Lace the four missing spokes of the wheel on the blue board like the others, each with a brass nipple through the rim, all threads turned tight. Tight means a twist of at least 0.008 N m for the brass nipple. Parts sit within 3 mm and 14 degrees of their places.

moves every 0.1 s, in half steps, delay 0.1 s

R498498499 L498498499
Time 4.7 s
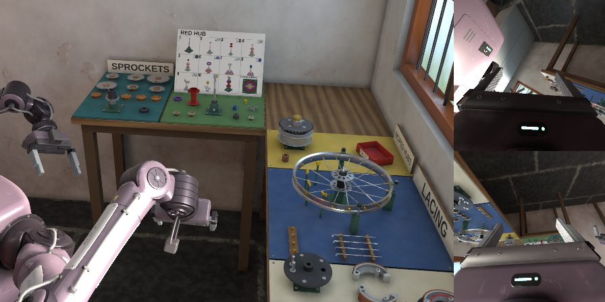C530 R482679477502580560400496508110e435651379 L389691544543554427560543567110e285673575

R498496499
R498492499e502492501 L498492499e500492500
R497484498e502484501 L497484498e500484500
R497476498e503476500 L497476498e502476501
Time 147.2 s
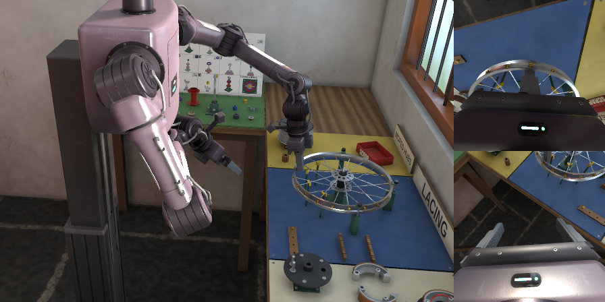C530 R506697574551575541562500422110e482663468 L567715598517598495532499595000e502623647

L493490479500486500500
L494490485500490500500
L495494494
hold
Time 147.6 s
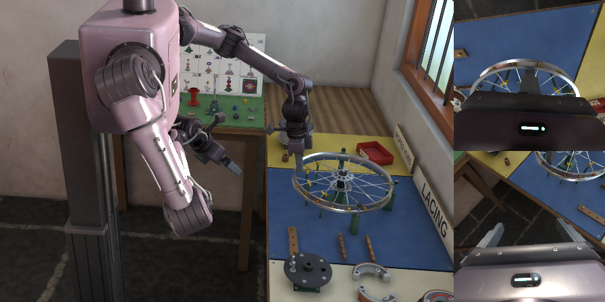C530 R506697574551575541562500422110e482663468 L566714595517598496525499597000e503623646

hold
L505498519500518500500
L510500536500532500500
L508506526498524499500
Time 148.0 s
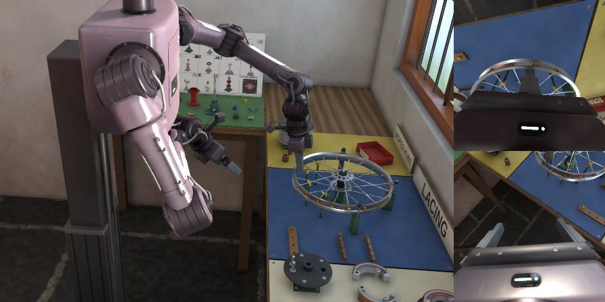C530 R506697574551575541562500422110e482663468 L568714599516598494537499593000e502622648

L499510507
L495506491500494500500
L492504484502486501500
L490504480500486500500
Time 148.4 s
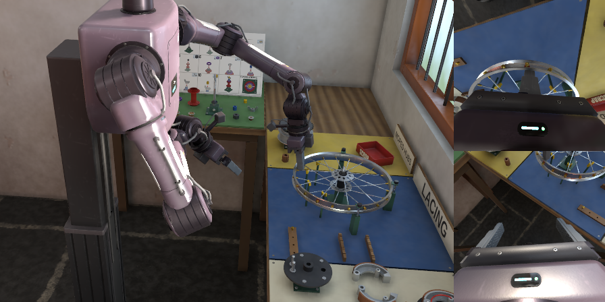C530 R505697575551575541562500422110e482662468 L568715599517598494536500593000e502622648

L492502481500488500500
L494496488
L497492498500502500500
L501492511500512500500
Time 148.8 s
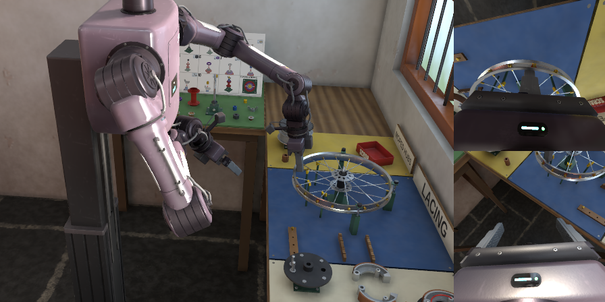C530 R506697574551575541562500422110e482663468 L567715598517598495532500595000e502623647

L505496519500518500500
L502504514500512500500
L499508502
L495506491500494500500
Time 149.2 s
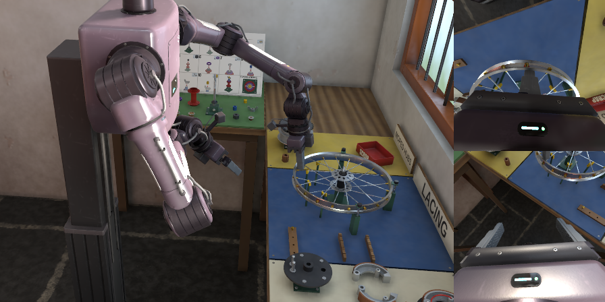C530 R505697575551575541562500422110e482662468 L568715601516598493540500592000e501622648

L493502482500488500500
L492502478500486500500
L493502482500488500500
L494496488
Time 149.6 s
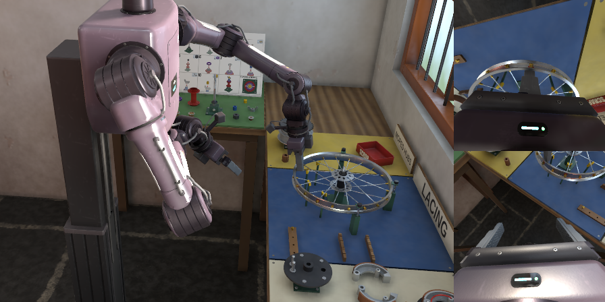C530 R506697575551575541562500422110e482663468 L567715598517598495531499595000e502623647

L498492493500502500500
L503492510500510500500
L504496521500518500500
L502504514500514500500
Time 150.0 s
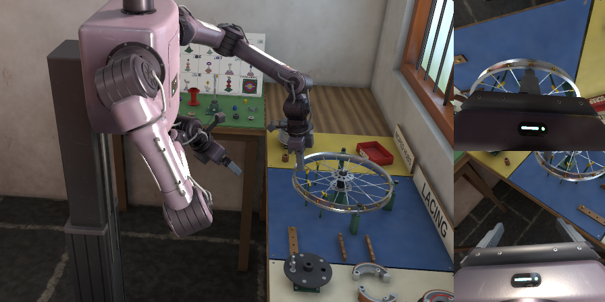C530 R506697574551575541562500422110e482663468 L568715600516598494539499592000e502622648

L499508502
L495506491500494500500
L492504484500486500500
L492504478500486500500
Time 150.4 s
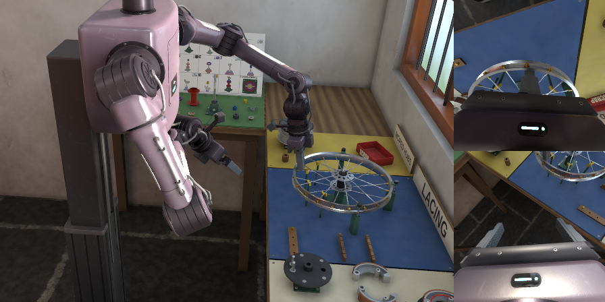C530 R505697575551575541562500422110e482662468 L568715600517598495536499593000e502622648

L491502475498488499500
L490496474497486500500
L490490477499486502500
L495490486
